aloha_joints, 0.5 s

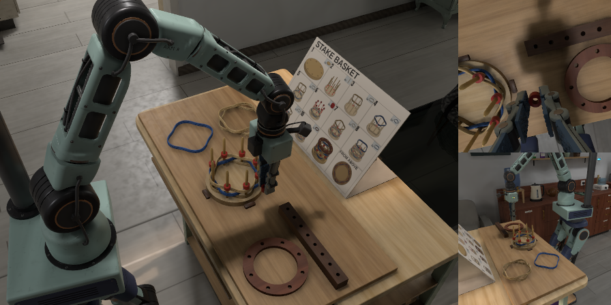R joints -17 24 -10 110 6 47 -7, 481 68 995, 1 1 -100, 19 -98 -1, 17. Torso joints 397. Base. Camera 164 -657 1874, 21 68 -70, 96 -29 0
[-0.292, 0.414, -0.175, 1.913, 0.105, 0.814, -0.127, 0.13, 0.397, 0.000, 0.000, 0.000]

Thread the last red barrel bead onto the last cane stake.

[-0.503, 0.282, -0.125, 2.039, 0.060, 0.821, 0.154, 0.00, 0.397, 0.000, 0.000, 0.000]
